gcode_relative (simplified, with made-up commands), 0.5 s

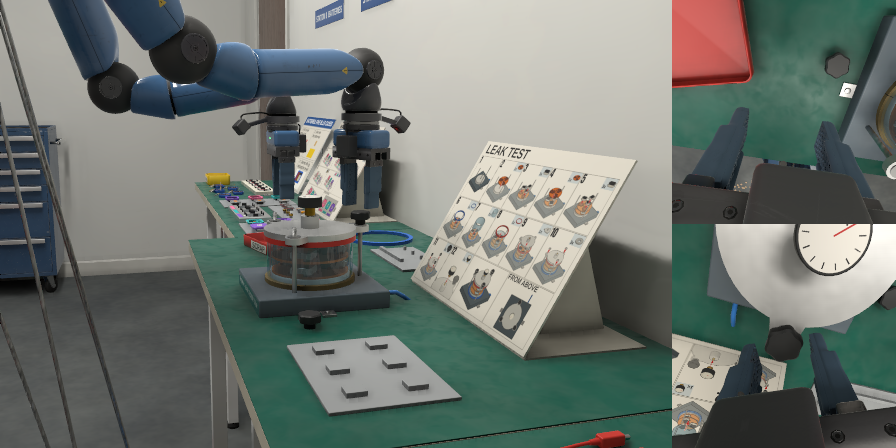R 595 -78 167, 0 0 -100, -43 90 0, 44. L 512 149 157, 1 0 -100, -4 -100 0, 60. Base. Camera 174 -1214 342, 31 93 -18, 95 -31 1

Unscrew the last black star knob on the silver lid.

T1 G91 G1 X0.4 Y-0.8 Z-21.1 A0.0 B0.1 C0.0 S11.0
T2 G91 G1 X-0.6 Y0.3 Z0.7
